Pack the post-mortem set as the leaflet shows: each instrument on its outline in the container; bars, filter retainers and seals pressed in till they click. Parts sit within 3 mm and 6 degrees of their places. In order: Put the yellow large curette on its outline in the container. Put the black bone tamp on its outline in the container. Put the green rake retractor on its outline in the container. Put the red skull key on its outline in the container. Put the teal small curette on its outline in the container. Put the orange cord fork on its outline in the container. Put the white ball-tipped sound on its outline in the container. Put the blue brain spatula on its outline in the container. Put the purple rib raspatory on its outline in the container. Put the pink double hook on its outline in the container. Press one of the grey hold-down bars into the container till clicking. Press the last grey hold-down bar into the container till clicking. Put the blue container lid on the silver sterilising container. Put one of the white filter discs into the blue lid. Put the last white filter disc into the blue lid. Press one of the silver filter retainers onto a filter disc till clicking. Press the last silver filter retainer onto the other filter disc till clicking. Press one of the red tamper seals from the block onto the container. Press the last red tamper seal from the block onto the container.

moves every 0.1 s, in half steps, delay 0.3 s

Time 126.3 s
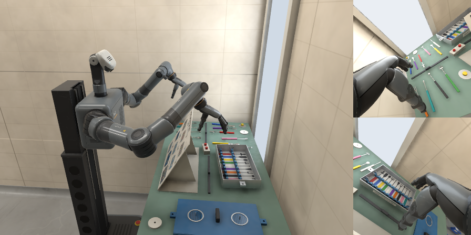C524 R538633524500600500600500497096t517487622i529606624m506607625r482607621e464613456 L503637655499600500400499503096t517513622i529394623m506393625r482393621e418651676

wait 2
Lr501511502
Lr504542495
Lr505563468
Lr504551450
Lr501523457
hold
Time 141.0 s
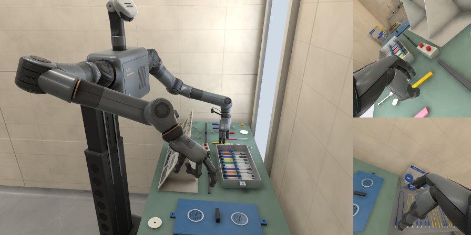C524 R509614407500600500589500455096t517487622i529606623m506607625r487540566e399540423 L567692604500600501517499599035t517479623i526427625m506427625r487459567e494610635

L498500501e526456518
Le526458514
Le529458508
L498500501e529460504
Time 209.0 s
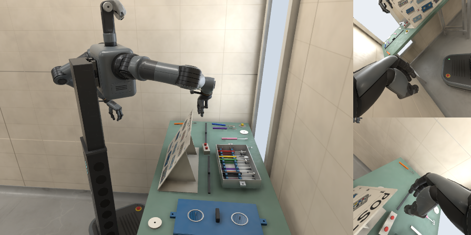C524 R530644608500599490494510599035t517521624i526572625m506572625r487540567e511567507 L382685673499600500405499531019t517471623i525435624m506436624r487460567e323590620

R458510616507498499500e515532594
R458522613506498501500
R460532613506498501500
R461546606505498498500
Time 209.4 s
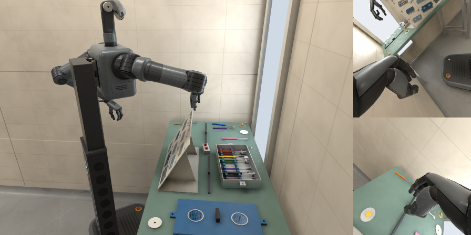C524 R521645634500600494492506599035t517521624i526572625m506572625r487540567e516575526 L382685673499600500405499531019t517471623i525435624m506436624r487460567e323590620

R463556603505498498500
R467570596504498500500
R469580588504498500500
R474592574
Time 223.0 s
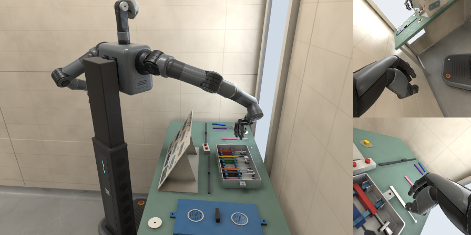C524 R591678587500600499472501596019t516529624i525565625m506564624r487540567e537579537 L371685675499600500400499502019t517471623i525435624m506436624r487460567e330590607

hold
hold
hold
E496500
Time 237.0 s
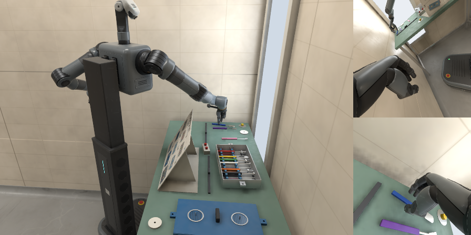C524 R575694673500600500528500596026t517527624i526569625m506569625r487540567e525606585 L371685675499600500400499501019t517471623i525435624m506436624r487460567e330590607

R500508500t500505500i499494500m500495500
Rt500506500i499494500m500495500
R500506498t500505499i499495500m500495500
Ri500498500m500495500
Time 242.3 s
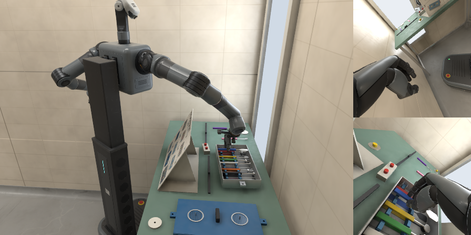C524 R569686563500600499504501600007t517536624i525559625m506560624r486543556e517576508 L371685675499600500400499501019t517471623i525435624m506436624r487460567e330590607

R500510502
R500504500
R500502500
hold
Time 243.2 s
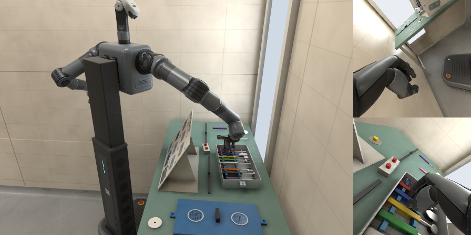C524 R569691563500600499504501600007t517536624i525559625m506560624r486543556e517580509 L371685675499600500400499501019t517471623i525435624m506436624r487460567e330590607

Rt500499500i500501500m500501500
R500502500t500499500i500502500m500502500
R500500500t500499500i500502500m500503500
R500494500t500499500i500502500
R500482500t500495500i500504500m500506501r500499502
R500468500r500499505
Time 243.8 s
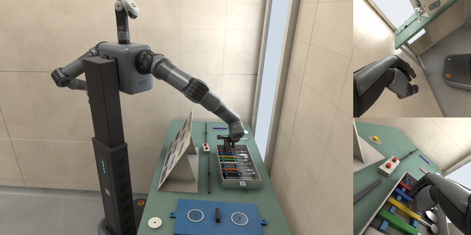C524 R569691563500600499504501600011t517533624i525561625m506561624r486543556e517581509 L371685675499600500400499501019t517471623i525435624m506436624r487460567e330589607

R500454500m500502501r500499505e507452493
R498448500m500499500r500499505
R500454500r500499505
R500466500500500502500r500499504
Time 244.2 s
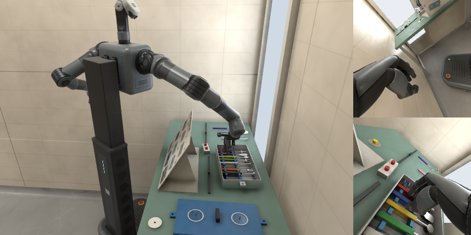C524 R569683563500600499504501600020t517529624i525565625m506566625r487542561e518574508 L371685675499600500400499501019t517471623i525435624m506436624r487460567e330590607

R500482500r500499503
hold
hold
hold
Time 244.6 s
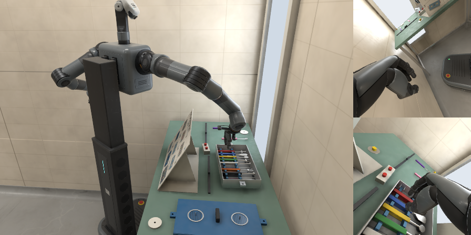C524 R569677563499600499504501600020t517529624i525565625m506565625r487540566e518567507 L371685675499600500400499501019t517471623i525435624m506436624r487460567e330590607

hold
R501500524t500495500i500505500m500505500
R505500550t500492500i501508500m500508500
R504500576
R505502594500502500500
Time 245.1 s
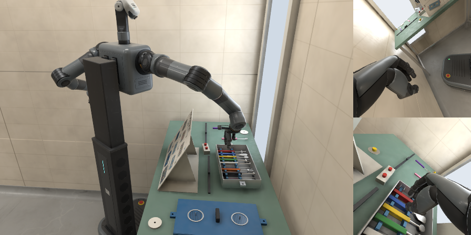C524 R569677565499600499504501600022t517528624i525566625m506566624r487540566e518567508 L371685675499600500400499501019t517471623i525435624m506436624r487460567e330590607

R506502606
R506502614
R506504616502502498500
R506506614
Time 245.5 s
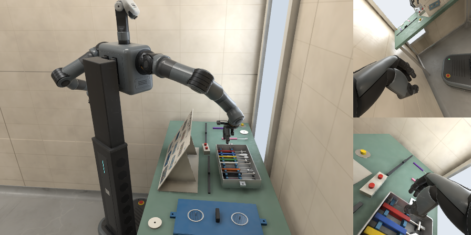C524 R571678587499600499505501600035t517521624i526573625m506573625r487540566e523573514 L371685675499600500400499501019t517471623i525435624m506436624r487460567e330590607

R508508614500504500500e528542561
R508508616500504500500
R508510618
R506514614502502498500
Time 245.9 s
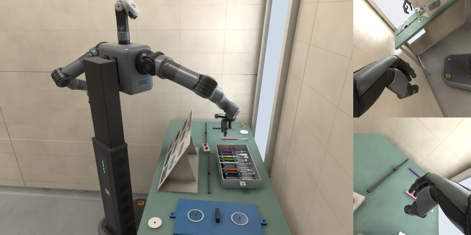C524 R572680609499600499506501600035t517521624i526573625m506573625r487540566e530582525 L371685675499600500400499501019t517471623i525435624m506436624r487460567e330590607

R506516614502504498500
R505520612
R506524604
R506526590
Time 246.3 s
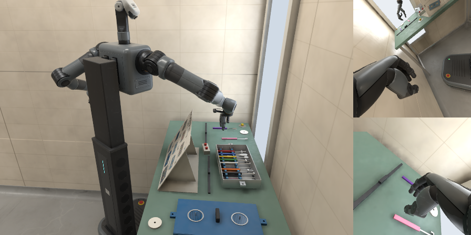C524 R574683638499600500508500600035t517521624i526573625m506573625r487540566e533593543 L371685675499600500400499501019t517471623i525435624m506436624r487460567e330590607

R505526568502502498500
R502526546
R501522522
R501514508500500500500
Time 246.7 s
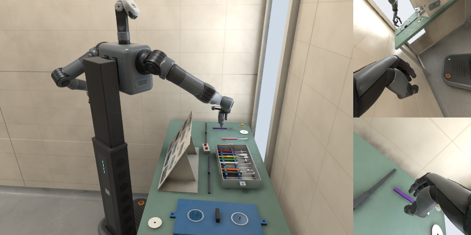C524 R575688655500600500509500600035t517521624i526573625m506573625r487540566e532601562 L371685676499600500400499501019t517471623i525435624m506436624r487460567e330590607

R500508502
R500504502
hold
hold
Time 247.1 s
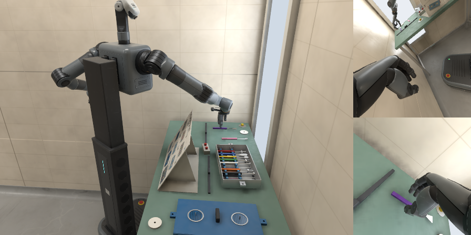C524 R575691658500600500509500600035t517521624i526573625m506573625r487540566e531603568 L371685675499600500400499501019t517471623i525435624m506436624r487460567e330590607

hold
R502512498t500507500i499495500m500495500
R502524498
R500526500t500507500i499494500m500495500
R500520500t500505500i499494500m500495500
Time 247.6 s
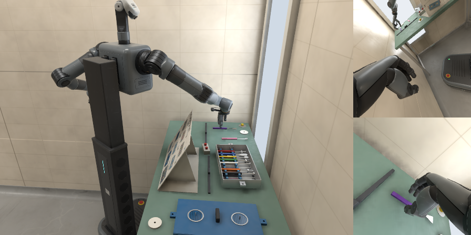C524 R575692658500600500509500600033t517522624i526572625m506572625r487540566e530603569 L371685675499600500400499501019t517471623i525435624m506436624r487460567e330590607

R500514502t500505500i499494500m500495500
Rt500505500i499494500m500495500
R500506498t500506500i499494500m500495500
Rt500507500i499494500m500495500
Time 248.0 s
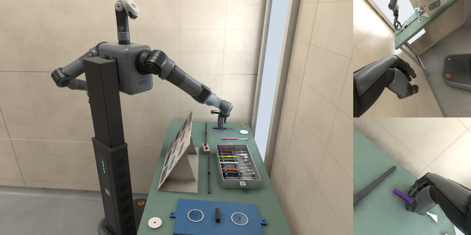C524 R575697658500600500509500600019t517529624i525565625m506566625r487540566e529605572 L371685676499600500400499501019t517471623i525435624m506436624r487460567e330590607

Rt500506499m500495500
R500506502t500508498i500496499m500498499
Rt501514495i500494497m500496497r500500498
R500502500t501515495m500496497r500500497
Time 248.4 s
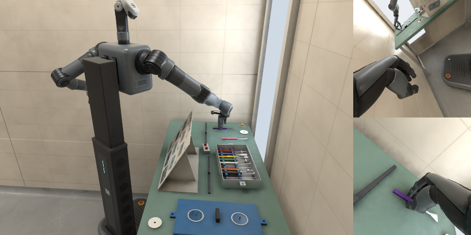C524 R575697658500600500509500600009t517532625i524558625m506559625r487540566e529605572 L371685675499600500400499501019t517471623i525435624m506436624r487460567e330590607

R498498500502500500500
R500490500t502518494i499490497m500492497r500500497
R500478500t503519494i499489497m500491497r500500497
R500470500i499489496
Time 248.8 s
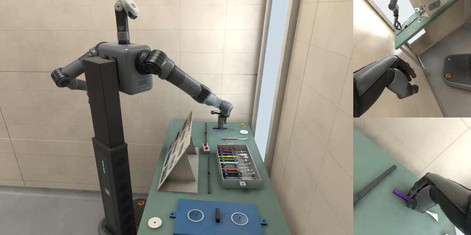C524 R575697658500600500509500600007t516535624i525558625m506559624r487540564e529605572 L371685675499600500400499501019t517471623i525435624m506436624r487460567e330590607

R498472500t503519493m500491496r500500497
R500480500t502517494i499490496m500492496
R500488500t502516495i499492497m500493497r500501497
Rt502515495i499491497m500494497
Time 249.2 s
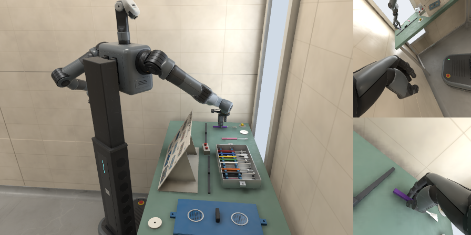C524 R575691658500600501509499600006t516535624i524558625m506559624r487540560e531603568 L371685675499600500400499501019t517471623i525435624m506436624r487460567e330590607

hold
Rr500501499
R500498500
hold
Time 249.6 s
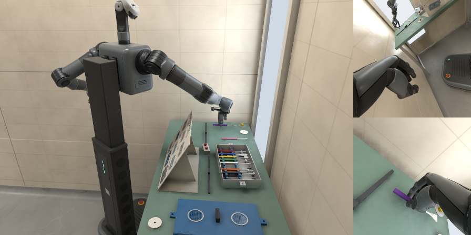C524 R575690658500600500509500600007t516535624i524558625m506559624r487541558e531602567 L371685675499600500400499501019t517471623i525435624m506436624r487460567e330590607

hold
hold
R498484484e511486476
R497470464
R497466434
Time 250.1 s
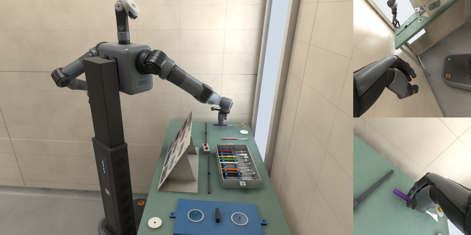C524 R575690658500600501509499600007t516535624i524558625m506559624r487542557e531602567 L371685675499600500400499501019t517471623i525435624m506436624r487460567e330590607

R495466408
R495472390
R492478382
R492482380
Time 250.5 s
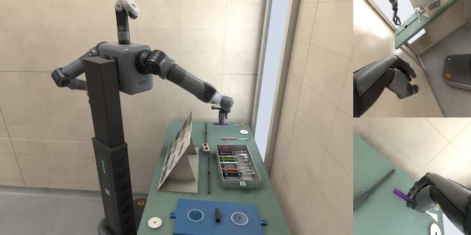C524 R574682642500600501509499600007t516535624i524558625m506559624r487542557e533597551 L371685675499600500400499501019t517471623i525435624m506436624r487460567e330590607

R494486380500498500500
R494490382
R494492380
R494494380498498500500e480440444
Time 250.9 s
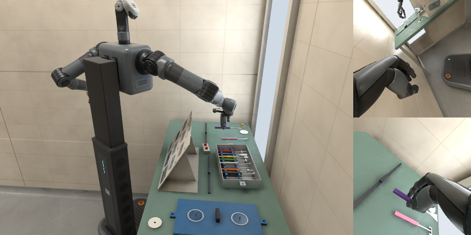C524 R573679616501600501509499600007t516535624i524558625m506559624r487542557e531586530 L371685675499600500400499501019t517471623i525435624m506436624r487460567e330590607

R494496380
R494498382
R492498384
R494500382
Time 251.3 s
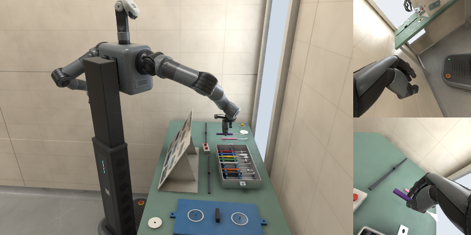C524 R571677593501600500508500600007t516535624i524558625m506559624r487542557e526573517 L371685675499600500400499501019t517471623i525435624m506436624r487460567e330590607

R494502380
R494504380498498502500
R494506380
R493508390500498500500
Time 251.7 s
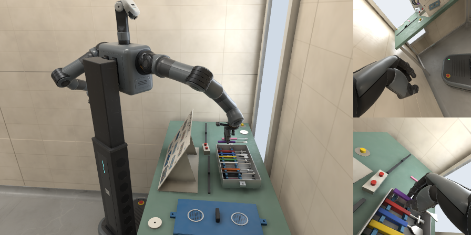C524 R570677564501600500508500600007t516535624i524558625m506559624r487542557e519567508 L371685675499600500400499501019t517471623i525435624m506436624r487460567e330590607

R494510400t503515495r500501499e460520471
R495512420e460528475
R496512442
R499510464
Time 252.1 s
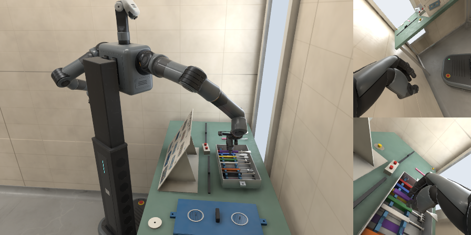C524 R569679543501600501506499600007t517535624i524558625m506559624r487542557e511568501 L371685675499600500400499501019t517471623i525435624m506436624r487460567e330590607

R499508480
R499504492
R500502498
hold
